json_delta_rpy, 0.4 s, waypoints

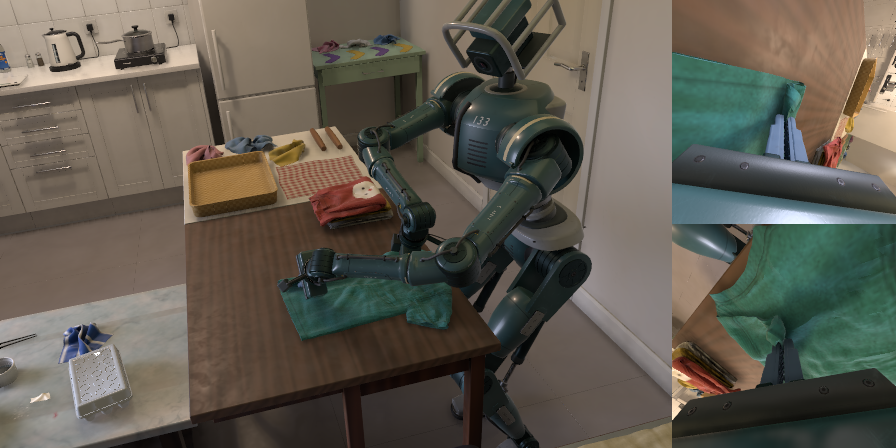R 334 71 820, 6 -45 -89, 33 85 -41, 4. L 596 35 807, 19 -73 -65, 3 -66 75, 4. Base. Camera 734 1301 1656, -16 -86 -48, -97 23 -9

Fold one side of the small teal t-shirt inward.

{"right": {"position": {"x": -0.7, "y": 12.1, "z": -6.6}, "rotation": {"roll": -0.2, "pitch": -1.4, "yaw": 0.5}, "grip": 0.05}, "left": {"position": {"x": -0.3, "y": 11.1, "z": -1.6}, "rotation": {"roll": -3.8, "pitch": 0.4, "yaw": -0.7}, "grip": 0.00}, "base": {"forward": 0.0, "left": 0.1, "turn_left": 0.0}}
